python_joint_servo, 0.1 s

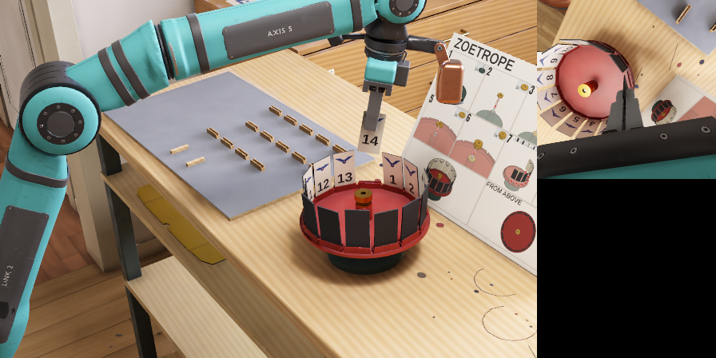R joints 10 21 63 0 107 23, 809 -135 195, -18 4 -98, 54 84 -7, 1. Camera 178 -1332 888, 30 81 -51, 92 -39 -8
arm.servo_j([0.180, 0.371, 1.095, 0.006, 1.861, 0.400])
arm.gripper.move(0.001)

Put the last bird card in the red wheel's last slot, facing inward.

arm.servo_j([0.179, 0.360, 1.178, 0.006, 1.788, 0.400])
arm.gripper.move(0.000)
